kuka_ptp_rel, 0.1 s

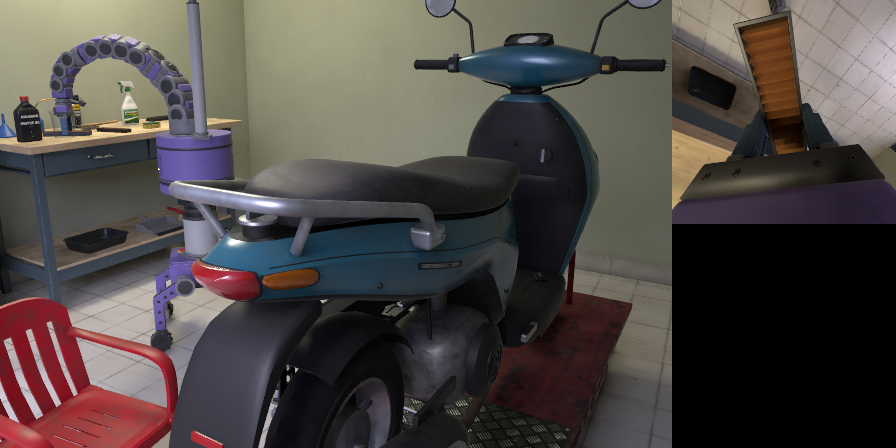R joints 35 15 -12 16 17 22 -19, 581 -217 977, 0 0 -100, 10 100 0, 49. Torso joints 74. Base. Camera 23 2790 1306, -23 -93 -27, -97 24 0

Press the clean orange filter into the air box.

PTP_REL {A1 -0.03, A2 -0.05, A3 0.03, A4 0.07, A5 0.04, A6 -0.04, A7 -0.10}
GRIP(39.8)
SET_base({forward 7.2, left 22.4, turn_left 3.55})
